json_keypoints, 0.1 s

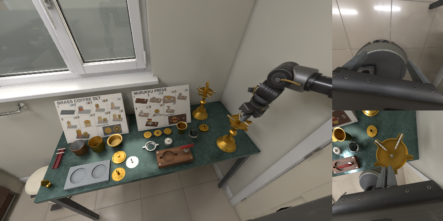R 514 -520 1097, 17 1 -99, 0 -100 -1, 4. L 15 311 523, 11 -2 -99, 97 -21 11, 110. Base. Camera 131 -19 1621, 71 -16 -69, -22 -98 0
{"right": {"points": [493.6, -521.4, 1215.7, 513.7, -508.4, 1097.5, 513.7, -532.5, 1097.3]}, "left": {"points": [1.7, 314.3, 642.1, 78.0, 297.7, 530.1, -48.2, 325.2, 515.5]}, "base": [0.0, 0.0, 0.000]}

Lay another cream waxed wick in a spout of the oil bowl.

{"right": {"points": [498.6, -535.4, 1216.1, 515.8, -525.4, 1097.3, 515.7, -545.4, 1097.3]}, "left": {"points": [1.5, 314.5, 642.0, 77.8, 297.9, 530.1, -48.4, 325.4, 515.4]}}
